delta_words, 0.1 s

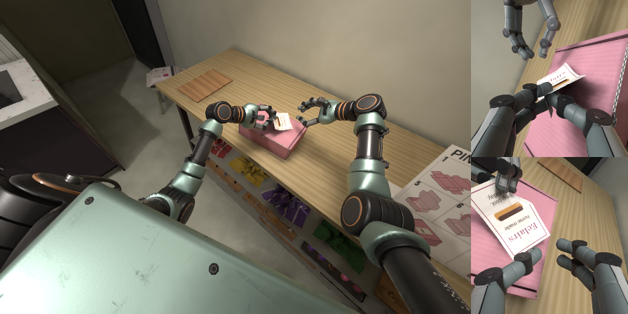R 263 488 545, -55 58 60, 36 -49 80, 18, tips 0 -18 146, 12 16 146, -12 16 146. L 142 492 521, 84 42 35, -13 78 -61, 0, tips 0 5 144, 12 -4 146, -12 -5 146. Base. Camera 626, 0 83 56, 100 0 0

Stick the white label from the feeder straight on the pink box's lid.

R right 0 open 1t500500500i500500500m500500500 L right 1 up 16 away 1 tipaway 1 open 1t500495498i500506497m500506498 B500500500
